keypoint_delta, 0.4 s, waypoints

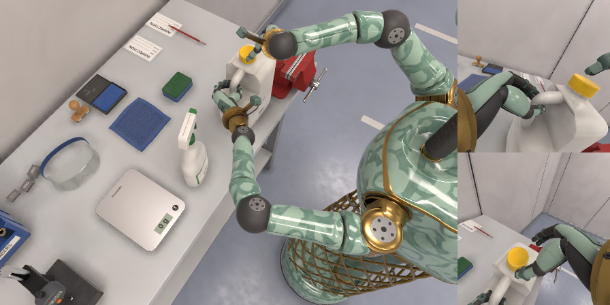R 60 672 628, -43 87 25, 48 -1 88, 64, tips 13 1 105, 18 78 105, 3 78 105. L -1 766 577, 36 37 85, 92 0 -39, 18, tips 13 -24 104, 18 -54 105, 4 -56 105. Camera 969, -2 90 44, 100 2 0

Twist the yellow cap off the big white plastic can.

R502500501501501506500501496t500500500i500500500m500500500 L502499503488501505515501493t501484495i499510496m500504499
